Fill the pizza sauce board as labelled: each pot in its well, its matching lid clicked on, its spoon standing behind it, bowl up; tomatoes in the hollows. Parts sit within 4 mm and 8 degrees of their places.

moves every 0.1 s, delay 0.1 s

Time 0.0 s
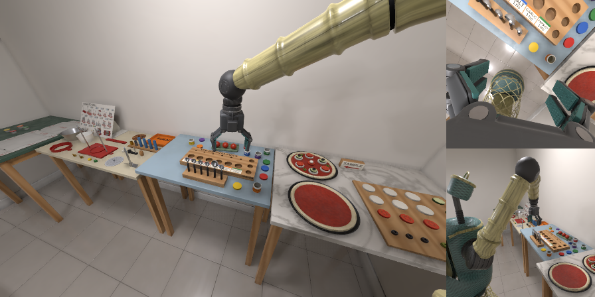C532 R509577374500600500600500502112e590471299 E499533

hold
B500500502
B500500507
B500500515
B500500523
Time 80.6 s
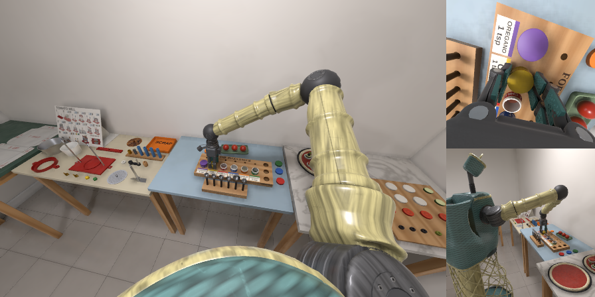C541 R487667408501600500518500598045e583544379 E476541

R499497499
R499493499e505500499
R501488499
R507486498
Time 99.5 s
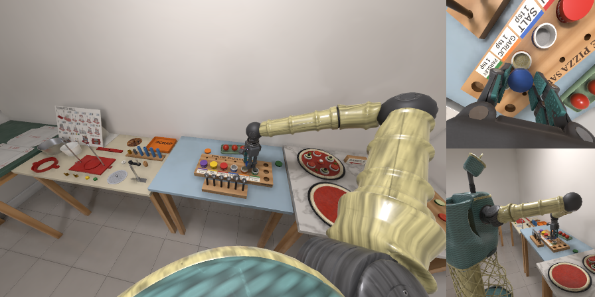C541 R539661403500600501478500597045e636551353 E476541

R467498499500517501500e474493518
R467499498501517501500e475495517
R471501498500516501500e474495516
R480505499500512500500e481497512
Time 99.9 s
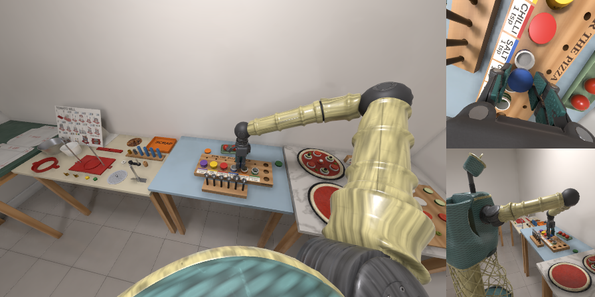C541 R525660403500600501504499600045e623547361 E476541

R489508500500508500500
R495505500500505501500
hold
hold
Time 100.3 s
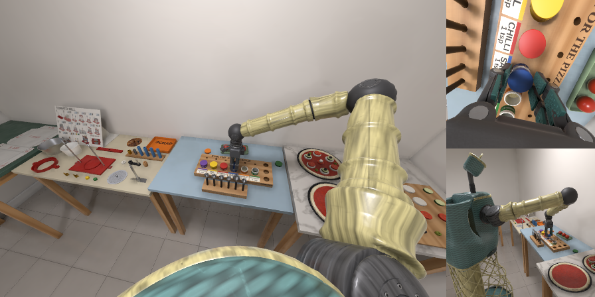C541 R519663403500600500518500598045e617547365 E476541

hold
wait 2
R499499499
hold
hold
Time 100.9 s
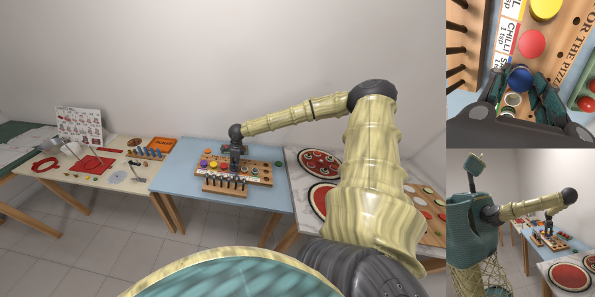C541 R519663403500600500518500598045e617547365 E476541

hold
R499504500
R498508500
R498509500
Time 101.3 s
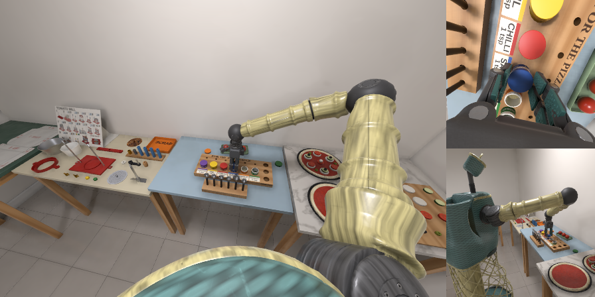C541 R519664403500600500518500598045e617547365 E476541

R499508500
R500508500
R500508500
R500511500
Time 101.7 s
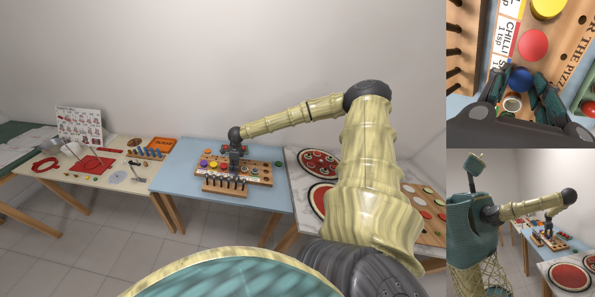C541 R518667403500600500518500598045e615548367 E476541

R500514500500500500500
R500515500
hold
R500504499e501506500
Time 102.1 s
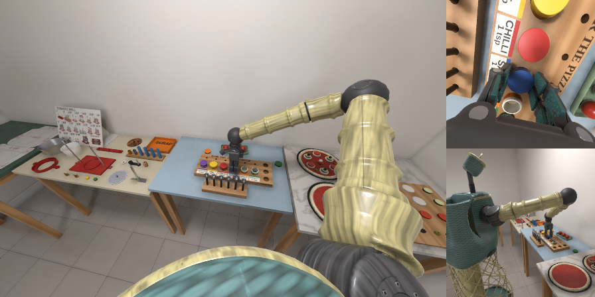C541 R518668403501600501518499598045e614548368 E476541

R500496499e503502498
R499491499e504498497
R499487499e503496497
R499490499
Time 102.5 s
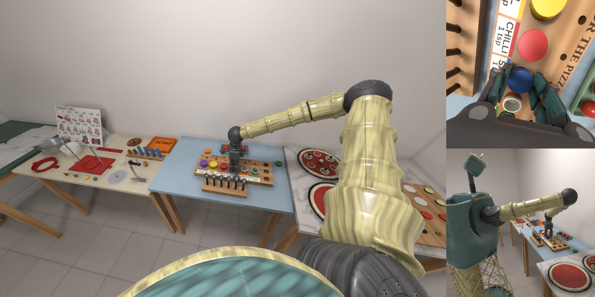C541 R518666402500600500518500598045e616548366 E476541

hold
hold
hold
hold
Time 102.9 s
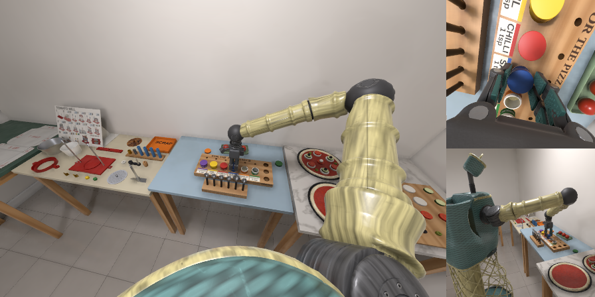C541 R518664403500600501518499598045e616547365 E476541

hold
R500506500
R500513500
R500511500
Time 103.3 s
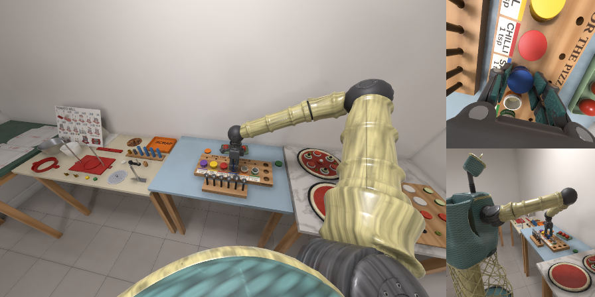C541 R518666403500600500518500598045e616547366 E476541

R500505500500500500517
R500501499
R499498499
R499493500
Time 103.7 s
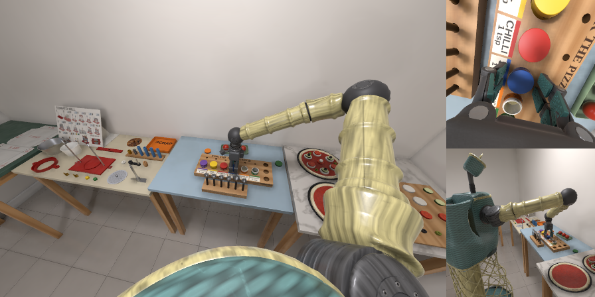C541 R518668403500600500518500598062e615548367 E476541

R499488501
R497482503e501496498
R492479508e497494500
R482485519e483494508
